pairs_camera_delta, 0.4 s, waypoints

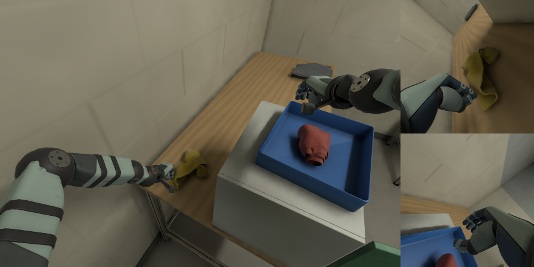R 271 -79 502, 1 43 90, 0 -90 43, 33, tips 12 16 104, 17 62 105, 3 62 105, -11 63 102. L -132 192 819, 3 67 75, -30 72 -63, 0, tips 12 -42 100, 20 -41 105, 3 -40 105, -10 -43 102. Base. Head 0 43. Camera 765, 0 -73 -69

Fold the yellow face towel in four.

R: position x=+0 y=+0 z=+0 thumb thumb_x=+0 thumb_y=+0 thumb_z=+0 index index_x=+0 index_y=+0 index_z=+0 middle middle_x=+0 middle_y=+0 middle_z=+0 ring ring_x=+0 ring_y=+0 ring_z=+0 | L: position x=-9 y=+3 z=-3 rotation rx=-1.6 ry=-9.9 rz=-9.3 grip=+9 thumb thumb_x=-2 thumb_y=+15 thumb_z=+2 index index_x=+1 index_y=-12 index_z=+2 middle middle_x=+0 middle_y=-11 middle_z=+1 ring ring_x=+0 ring_y=-9 ring_z=+0 | base forward=+0 left=+0 turn_left=+0.0
